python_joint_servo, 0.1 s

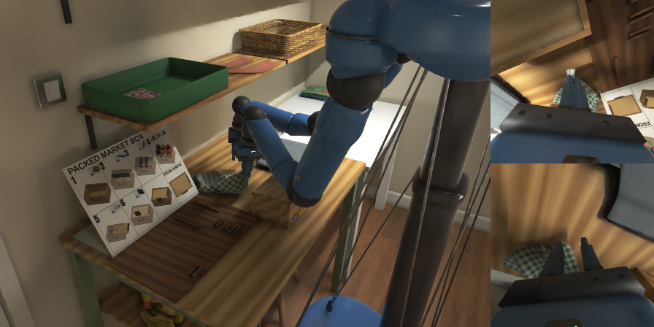R joints -1 29 69 1 -96 -121, 620 -202 69, 5 2 -100, -85 -53 -5, 34. L joints -32 16 100 -3 -108 -4, 479 -23 123, 14 -2 -99, 57 82 6, 2. Torso joints 697. Base. Camera -124 996 815, 45 -75 -48, -86 -51 0
right.servo_j([-0.018, 0.511, 1.206, 0.017, -1.670, -2.110])
right.gripper.move(0.034)
left.servo_j([-0.565, 0.271, 1.742, -0.058, -1.884, -0.066])
left.gripper.move(0.002)
torso.move(0.697)
base.move(0.000, 0.000, 0.000)

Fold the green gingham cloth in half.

right.servo_j([-0.036, 0.512, 1.180, 0.015, -1.649, -2.125])
left.servo_j([-0.565, 0.271, 1.742, -0.058, -1.884, -0.068])
left.gripper.move(0.001)
